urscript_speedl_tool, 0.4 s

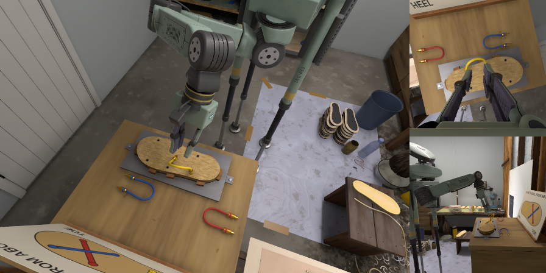R -31 469 286, -23 93 -29, -85 -4 53, 24. Camera 1438, 4 82 56, 100 -5 0

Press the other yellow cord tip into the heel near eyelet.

speedl(in_tool([-0.019, 0.061, 0.056, 0.24, -0.09, -0.39]), a=5)
rq_move(204)
